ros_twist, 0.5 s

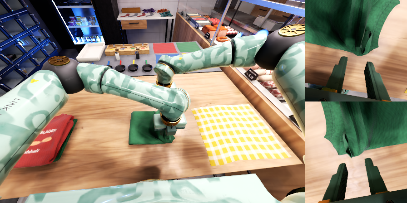R 479 -77 922, 1 1 -100, 1 100 1, 30. L 314 -78 919, -2 0 -100, 1 -100 0, 30. Base. Head -4 52. Camera 148 -5 1351, 62 -4 -78, -7 -100 0

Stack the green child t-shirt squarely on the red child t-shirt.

right_twist: {linear: {x: 0.005, y: 0.090, z: -0.003}, angular: {x: 0.00, y: 0.00, z: 0.00}}
right_gripper: {position: 0.037}
left_twist: {linear: {x: 0.006, y: 0.090, z: -0.003}, angular: {x: 0.00, y: 0.00, z: 0.01}}
left_gripper: {position: 0.037}
cmd_vel: {linear: {x: 0.000, y: 0.000}, angular: {z: 0.000}}
head: {pan: 0.00, tilt: 0.00}
